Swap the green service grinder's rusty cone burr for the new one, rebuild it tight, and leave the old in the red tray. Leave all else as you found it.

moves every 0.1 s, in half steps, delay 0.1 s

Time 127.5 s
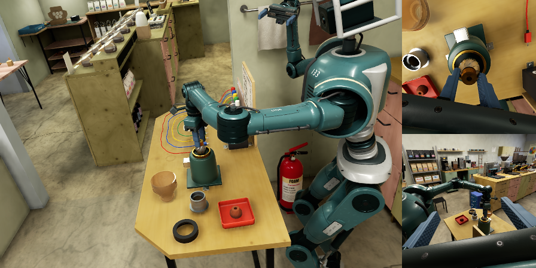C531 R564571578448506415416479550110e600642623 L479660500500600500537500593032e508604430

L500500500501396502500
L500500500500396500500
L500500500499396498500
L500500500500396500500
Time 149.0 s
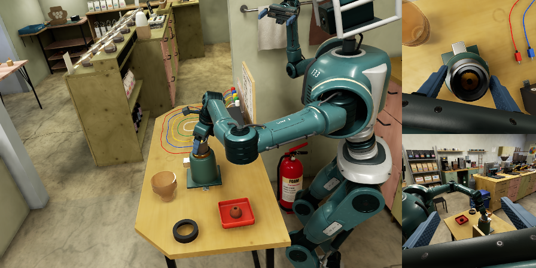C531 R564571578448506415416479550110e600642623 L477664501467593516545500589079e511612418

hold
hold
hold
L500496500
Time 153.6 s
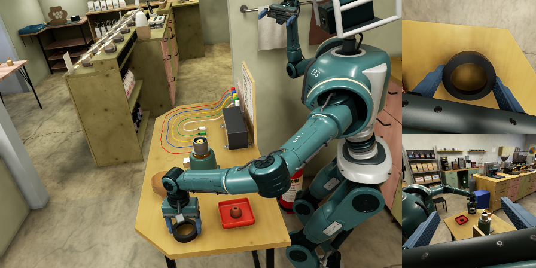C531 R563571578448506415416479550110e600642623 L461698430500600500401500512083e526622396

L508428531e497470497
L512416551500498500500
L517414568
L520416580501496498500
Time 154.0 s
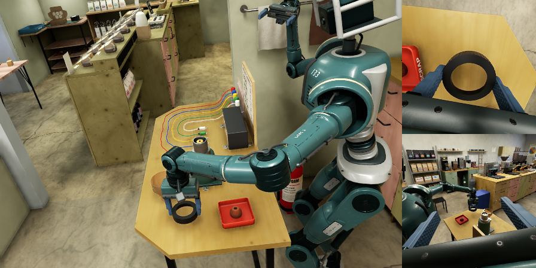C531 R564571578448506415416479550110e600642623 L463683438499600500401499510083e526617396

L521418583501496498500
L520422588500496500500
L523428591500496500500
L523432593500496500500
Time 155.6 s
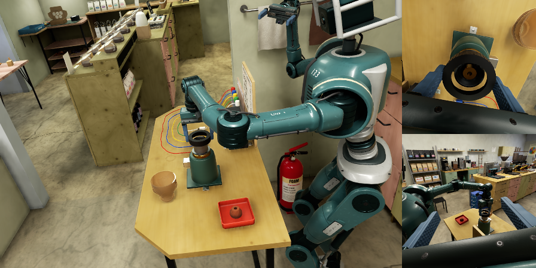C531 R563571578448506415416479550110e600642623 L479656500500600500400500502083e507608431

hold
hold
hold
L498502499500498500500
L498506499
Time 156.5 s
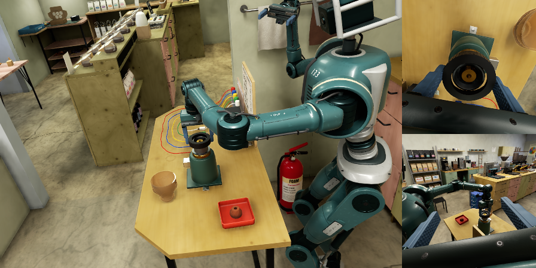C531 R563571578448506415416479550110e600642623 L478658500500600500400500501083e507609431

L500510500
L500510500
L500510500
L500510500
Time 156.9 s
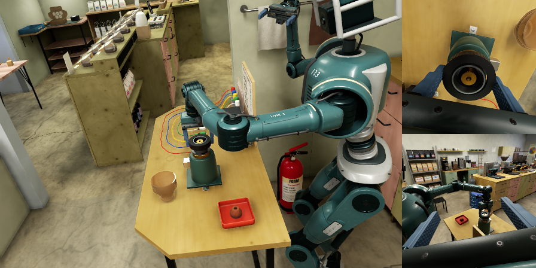C531 R563571578448506415416479550110e600642623 L478660500500600500400500501083e507610431

L500510500
L502510499
L500510500
L500510500
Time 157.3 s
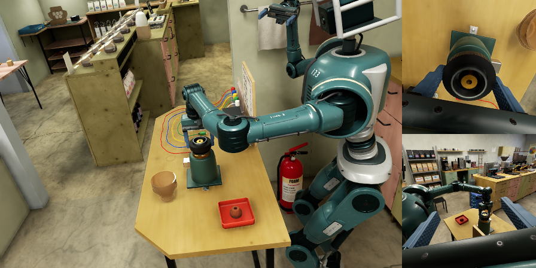C531 R563571578448506415416479550110e600642623 L478663500500600500400500501083e507611431

L500510500
L500510500
L500510500
L500510500
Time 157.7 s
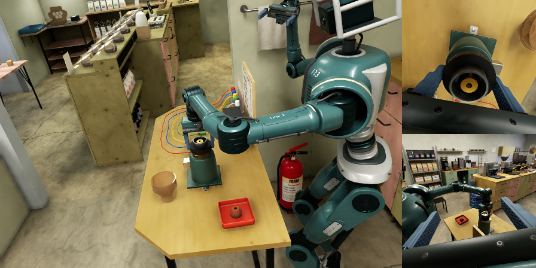C531 R563571578448506415416479550110e600642623 L478665500500600500400500501083e507612430

L500510500
L500510500
L500510500
L500510500
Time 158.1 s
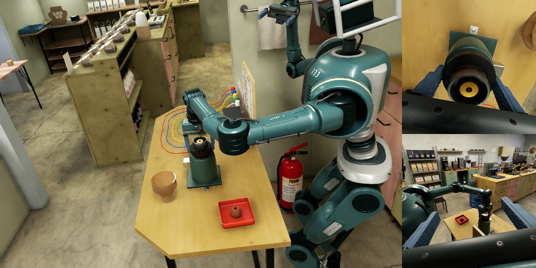C531 R563571578448506415416479550110e600642623 L478667500500600500400500501083e507613430

L500512500
hold
L500500500
hold
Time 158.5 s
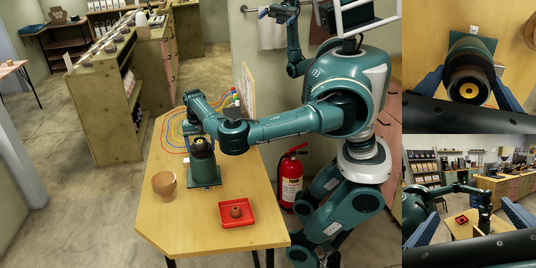C531 R564571578448506415416479550110e600642623 L478668500500600500400500501083e507614431

hold
hold
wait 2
L499500498500528500500
L499502498500558500500
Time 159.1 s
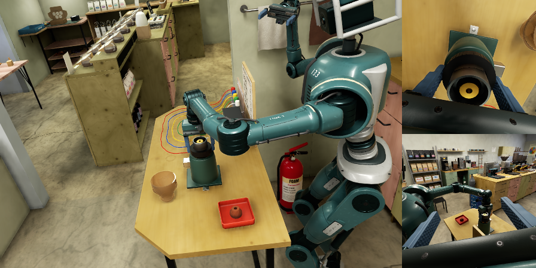C531 R563571578448506415416479550110e600642623 L478668500500600500400500509083e507614431

L499502498500582500500
L499504498500596500500
L499504498500602500500
L499504498499604498500
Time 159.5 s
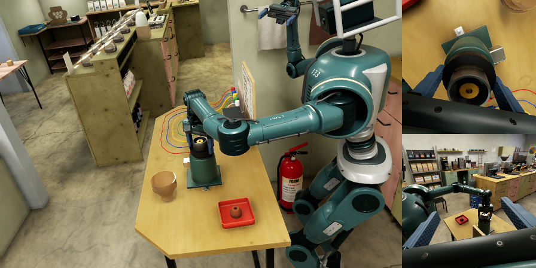C531 R564571578448506415416479550110e600642623 L478668500500600500422500563083e507614431

L499504498499604498500
L499504498499604498500
L499504498499604498500
L499504498499604498500
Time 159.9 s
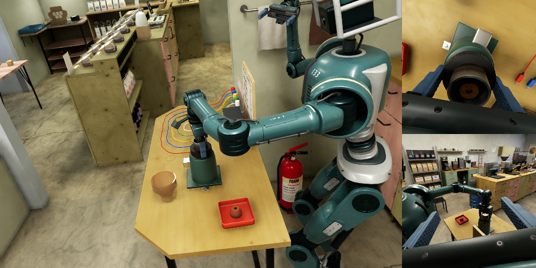C531 R564571578448506415416479550110e600642623 L479668500499600500499500600083e507614430

L500504500499604498500
L500504500499606498500
L500504500499606498500e500494500
L500504500499604498500
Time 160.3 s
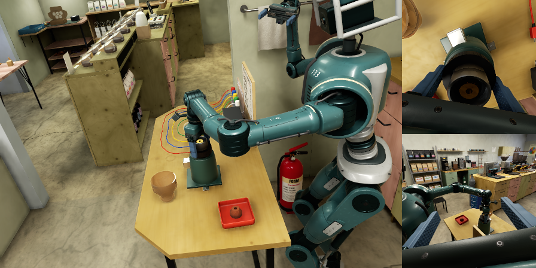C531 R564571578448506415416479550110e600642623 L479668500500600501570500572083e508614430

L500504500499604498500
L500504500499606498500
L500504500499604498500
L500504500498604499500
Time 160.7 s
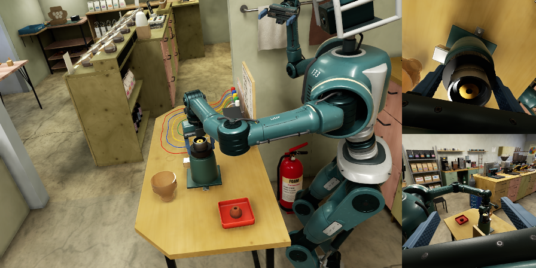C531 R564571578448506415416479550110e600642623 L478668500500600501599500511083e508613430

L500504500498604501500
L500504500500606500500
L500502500498606501500
L500502500498606501500
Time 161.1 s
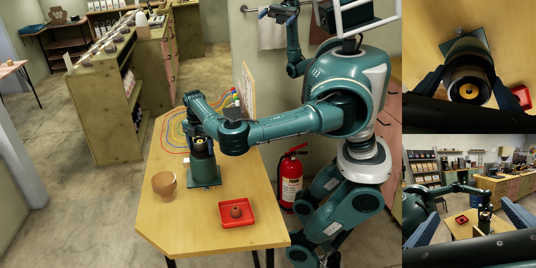C531 R564571578448506415416479550110e600642623 L478668500500600501578500438083e508614430

L500502500500604500500
L502502499500604500500
L502502499500606500500e499492502
L502502499500604500500
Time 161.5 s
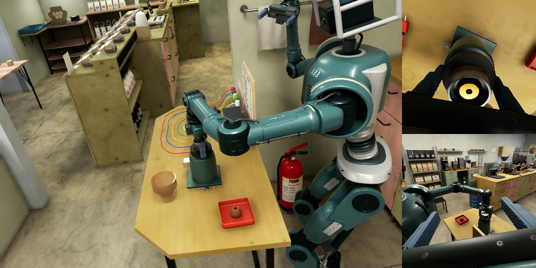C531 R563571578448506415416479550110e600642623 L478668500500600501511501401083e507614430

L502502499500604500500
L502502499500602500500
L502502499500590500500
L502502499500570500500
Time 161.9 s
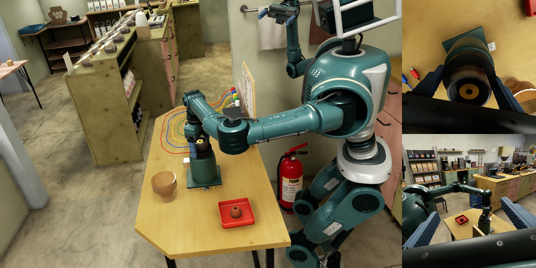C531 R563571578448506415416479550110e600642623 L478668500500600500440500420083e507613430

L502502499500540500500
hold
hold
L501502498500500500510
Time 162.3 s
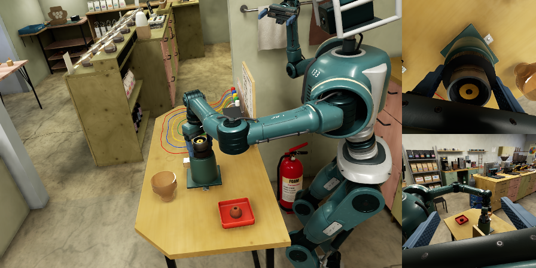C531 R563571578448506415416479550110e600642623 L478668500500600500422500438083e507613431

L501502498500500500509
hold
hold
L501500502500494500500
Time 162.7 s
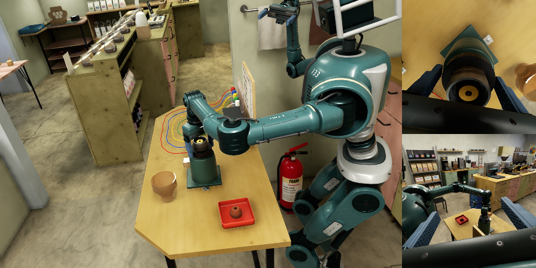C531 R564571578448506415416479550110e600642623 L479668500500600500422500438092e507613430

L500500500500472500500
L500500500500446500500
L498500501500422500500
L500500500500404500500
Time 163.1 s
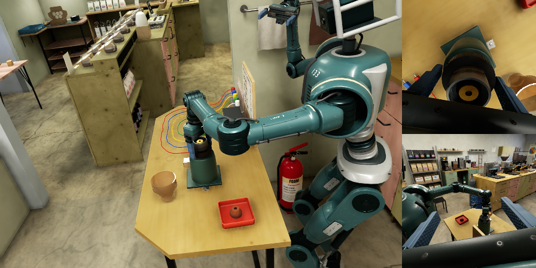C531 R564571578448506415416479550110e600642623 L478668500500600500443500418092e507613430

L500500500500398500500
L500500500500396500500
L500500500500396500500e499494502
L500500500500396500500
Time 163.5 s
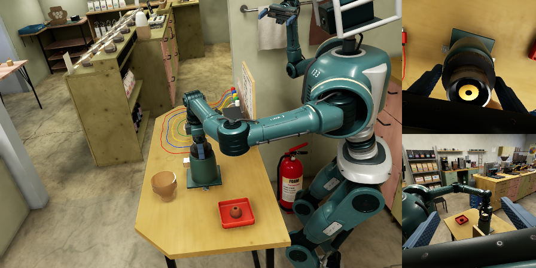C531 R563571578448506415416479550110e600642623 L478669500500600500525500403092e507613430

L500498500500396500500
L500500500498396501500
L500500500498396501500
L500500500500394500500
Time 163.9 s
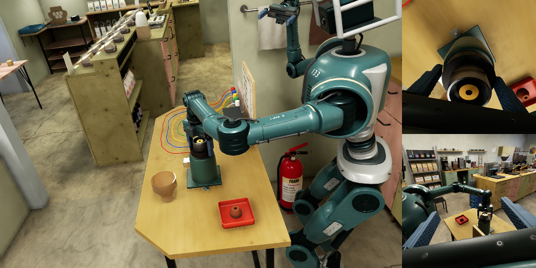C531 R563571578448506415416479550110e600642623 L478668500500600500580500441092e507613430

L500500500500394500500
L500500500500396500500
L500500500501396502500
L500500500501396502500e499492498
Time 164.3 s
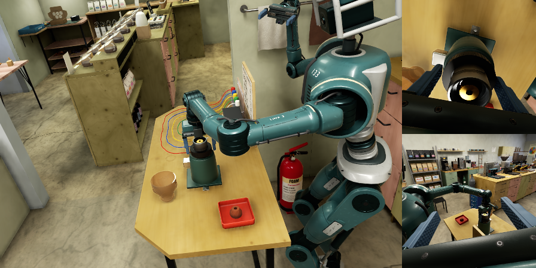C531 R563571578448506415416479550110e600642623 L478668500500600500597500525092e507614430

L500500500500396500500
L500498500500396500500
L500500500500396500500
L500500500500396500500
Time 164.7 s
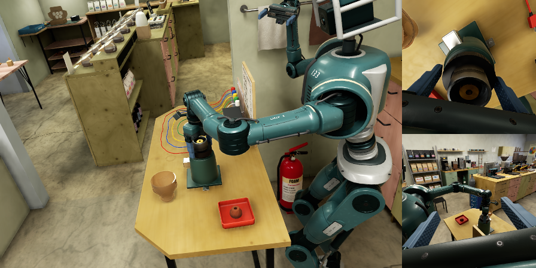C531 R564571578448506415416479550110e600642623 L478668500500600501551500586092e507613430

L500500500500396500500
L500500500500396500500
L500500500499396498500
L500500500499396498500
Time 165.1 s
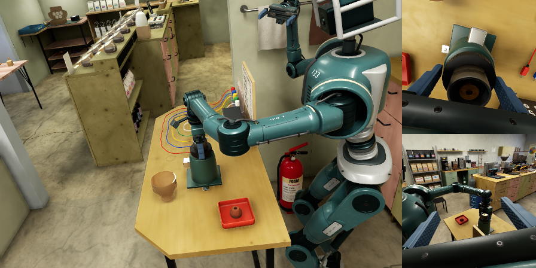C531 R564571578448506415416479550110e600642623 L478668500500600501475500597092e507614430

L500500500498396501500
L500500500498396501500
L500500500500396500500
L500500500500398500500
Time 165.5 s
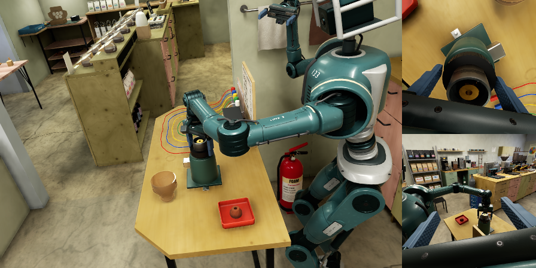C531 R564571578448506415416479550110e600642623 L478668500500600500420500559092e507614431

L500500500500412500500e500496500
L500500500500432500500
L500500500500462500500
L500500500500486500500
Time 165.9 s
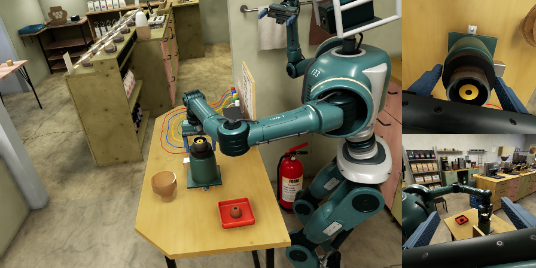C531 R564571578448506415416479550110e600642623 L478668500500600500400500504092e507614430

hold
hold
L500500500500502500460
L500500500500500500460
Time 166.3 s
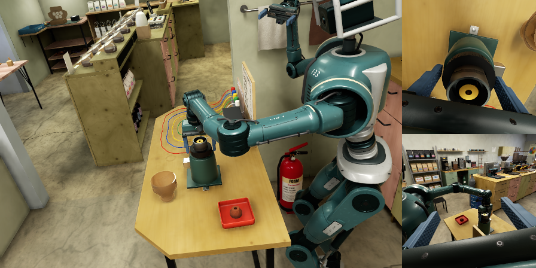C531 R563571578448506415416479550110e600642623 L478668500500600500400500502091e507614430

L500500500500500500460
L500500500500500500490
L500500500500504500490
L500500500500528500490
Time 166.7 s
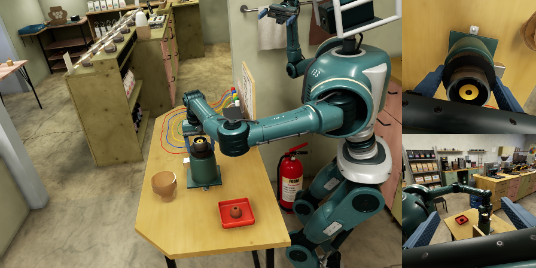C531 R563571578448506415416479550110e600642623 L478668500500600500400500502082e507614430

L500500500500554500500
L500500500500580500500
L500500500500596500500
L500500500500602500500
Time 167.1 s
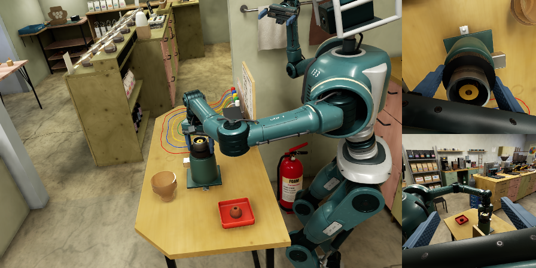C531 R563571578448506415416479550110e600642623 L478668500500600500412500547082e507614430

L500500500500604500500
L500500500500606500500
L500500500500604500500
L502500499502604499500
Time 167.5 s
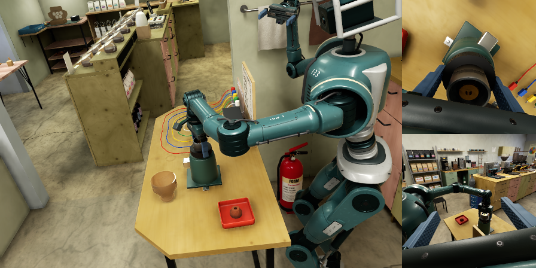C531 R563571578448506415416479550110e600642623 L478668500500600500470500595082e507614431

L502500499502604499500
L502500499502604499500e499490498
L502500499499604498500
L502500499499604498500
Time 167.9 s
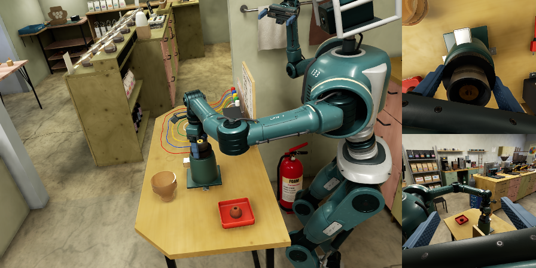C531 R563571578448506415416479550110e600642623 L478668500500600500554500584082e507613431

L502500499499604498500
L502500499499604498500
L501500498499606498500
L501500498499604498500
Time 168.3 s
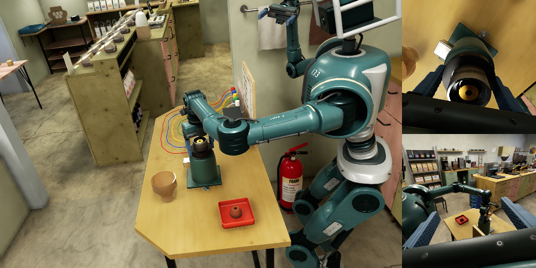C531 R563571578448506415416479550110e600642623 L478668500499600500595501531082e507613430

L499500498499604498500
L499500498499606498500
L499500498499604498500
L499500498499604498500
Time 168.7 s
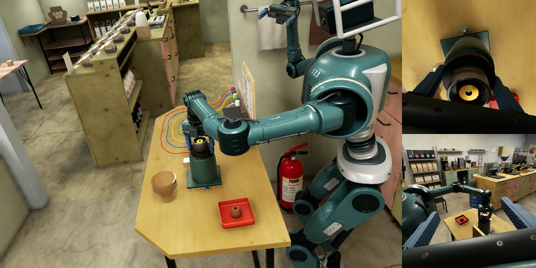C531 R564571578448506415416479550110e600642623 L478668500499600501584501446082e508614430

L499500498499604498500
L499500498498604499500
L499500498498604499500
L499500498498604499500
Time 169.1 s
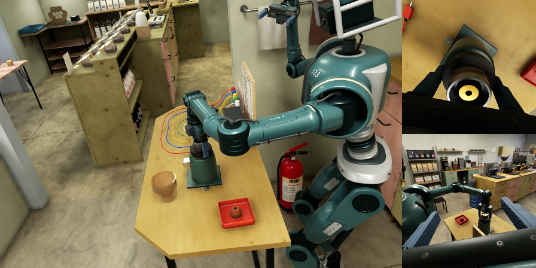C531 R564571578448506415416479550110e600642623 L478668500500600501531501405082e508614430

L500500500498606501500e500492500
L500500500498604501500
L500500500498602501500
L500500500498588501500
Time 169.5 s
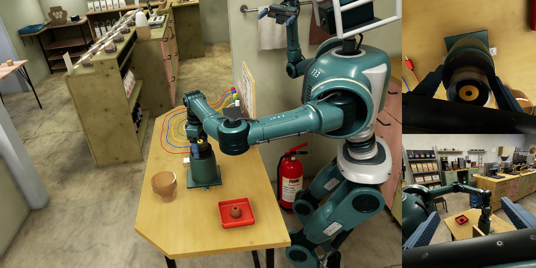C531 R563571578448506415416479550110e600642623 L478669500500600501455501411082e508613430

L500500500498570501500
L500500500498540501500
hold
hold
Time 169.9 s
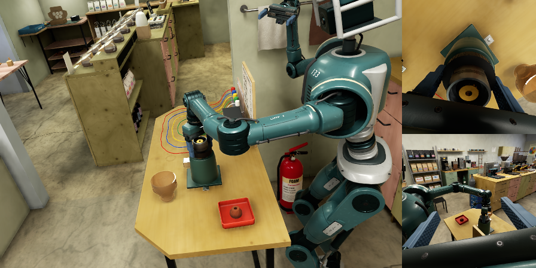C531 R563571578448506415416479550110e600642623 L478669500500600501422501437082e507613430

L500500500498502501510
hold
hold
hold
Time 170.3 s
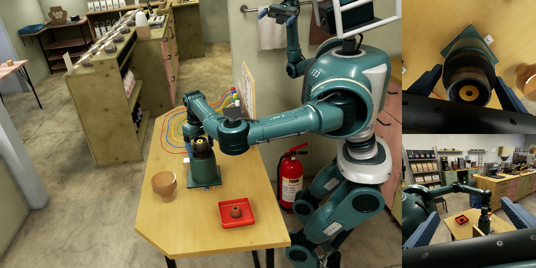C531 R564571578448506415416479550110e600642623 L478669500500600500422500438092e507613430

L500500500500494500500
L500500500500472500500
L500500500500446500500
L500500500500420500500
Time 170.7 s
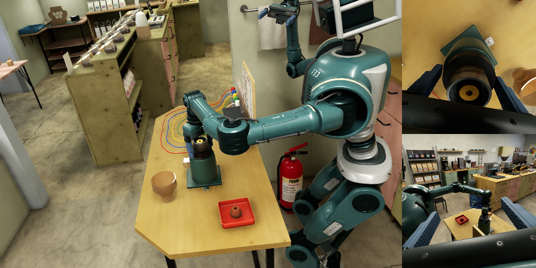C531 R564571578448506415416479550110e600642623 L478669500500600500432500427092e507613430

L500500500500404500500
L500500500500398500500
L500500500500396500500e499494502
L500500500500396500500
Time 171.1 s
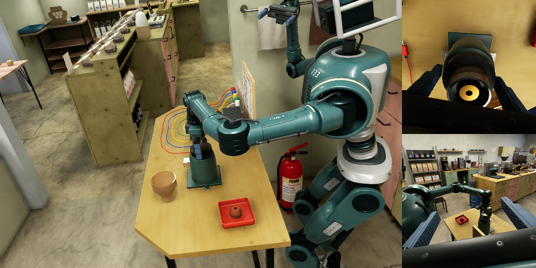C531 R563571578448506415416479550110e600642623 L478669500500600500506500400092e507613430

L500500500500396500500
L500500500500396500500
L499500498500396500500
L500500500498396501500
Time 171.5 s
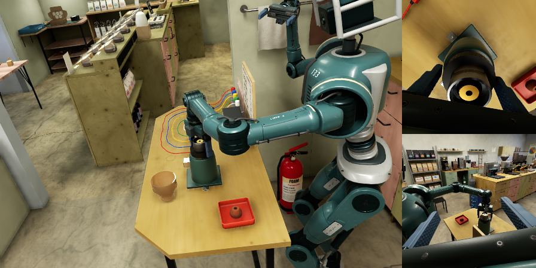C531 R563571578448506415416479550110e600642623 L478668500500600500568500427092e507613430

L500500500498396501500
L500500500500396500500
L500500500500396500500
L500500500500396500500
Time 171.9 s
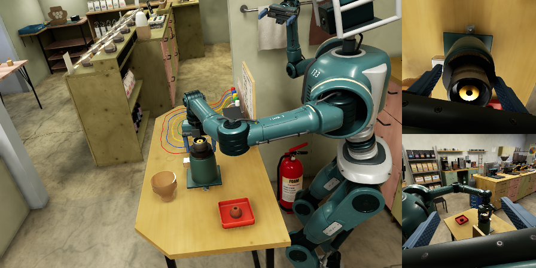C531 R563571578448506415416479550110e600642623 L478669500501600500600499496092e507614430

L500500500501396502500e499494502
L500500500501396502500
L500500500500396500500
L500502500499396498500
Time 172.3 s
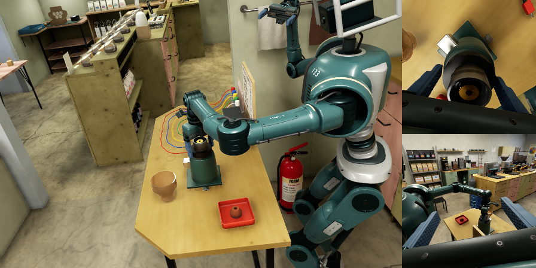C531 R564571578448506415416479550110e600642622 L478668500500600501574500568092e507613430

L500500500498396501500
L500500500498398501500
L500500500500396500500
L500500500500396500500
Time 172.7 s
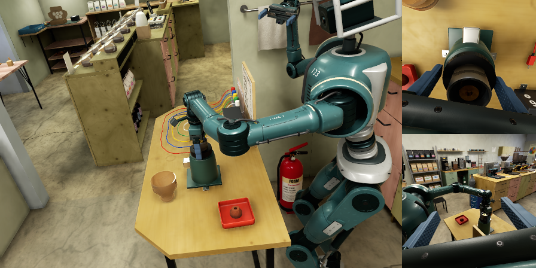C531 R564571578448506415416479550110e600642622 L478669500500600500505500600092e507614431

L500500500500396500500
L500500500500396500500e499492498
L500500500500396500500
L500498500498396501500
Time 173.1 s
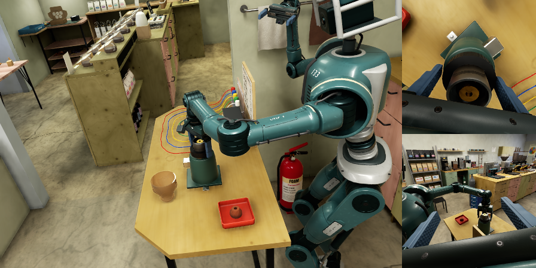C531 R564571578448506415416479550110e600642623 L478669500500600500433500574092e507614430

L500498500498398501500
L500500500500414500500
L500500500500432500500
L500500500500460500500
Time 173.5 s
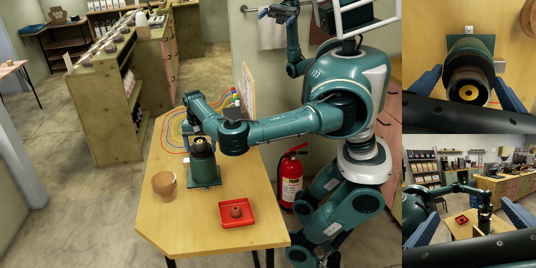C531 R564571578448506415416479550110e600642623 L478668500500600500400500508092e507614430

hold
hold
hold
L500500500500500500460
L500500500500500500460
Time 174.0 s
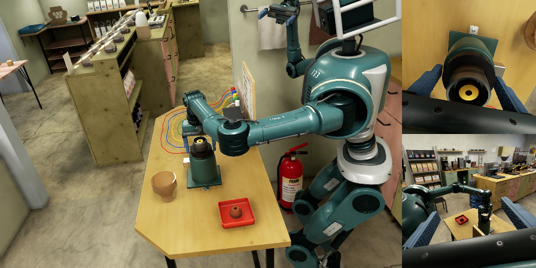C531 R564571578448506415416479550110e600642623 L478668500500600500400500502092e507614430

L500500500500500500460
L500500500500500500490
L500500500500500500490
L500500500500500500490
L500500500500516500500
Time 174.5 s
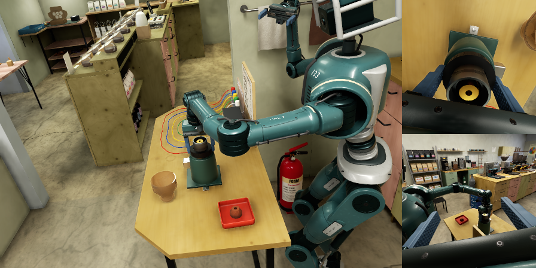C531 R563571578448506415416479550110e600642623 L478668500500600500400500502082e507614430

L500500500500542500500
L500500500500568500500
L500500500500588500500
L500500500500600500500
